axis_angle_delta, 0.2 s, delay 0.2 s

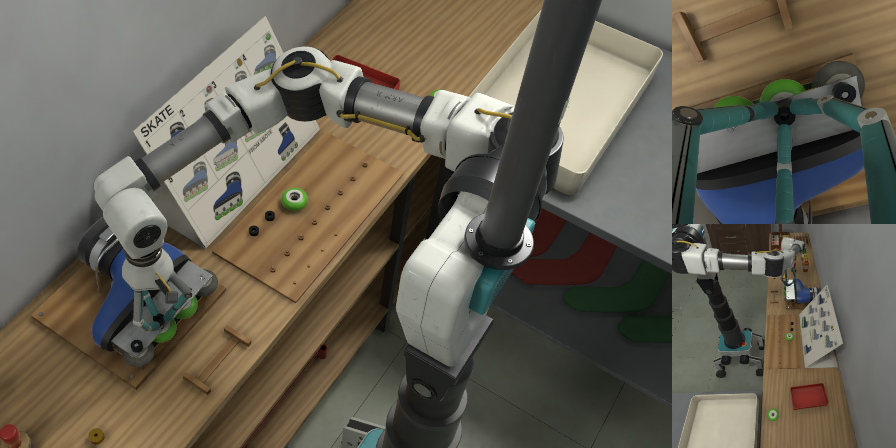R 498 149 102, 0 0 -100, 76 66 0, 16, tips 0 -14 199, 13 6 200, -13 8 199. Base. Camera -178 689 1487, 30 -52 -80, -84 -55 4

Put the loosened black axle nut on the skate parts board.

position: 0.1 0.0 1.0; rotation: -0.08 -0.23 0.97 1.8; gripper: 0.1; thumb: 0.0 0.5 -0.2; index: -1.2 -0.3 -0.4; middle: 0.9 -0.6 -0.4
base: 0.0 0.0 0.0
